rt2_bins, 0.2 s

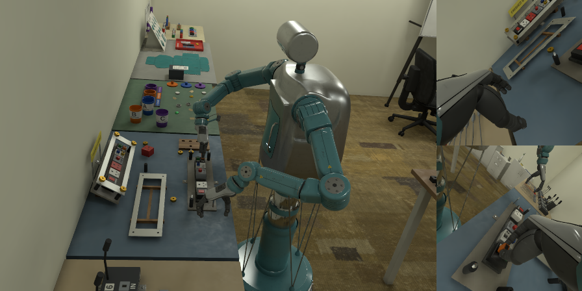R 399 -131 74, -1 2 -100, 2 100 2, 4, tips 15 33 124, 16 59 125, 7 45 62. L 381 359 122, 0 0 -100, -100 1 0, 73, tips 15 -3 124, 21 -91 126, 4 -91 125. Base. Camera 528 1459 1023, -11 -87 -49, -99 7 9

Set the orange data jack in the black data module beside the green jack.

0 128 127 127 128 127 127 255 128 128 128 128 128 128 128 128 128 128 128 128 128 128 128 62 128 128 128 128 128 128 128 128 128 128 128 128
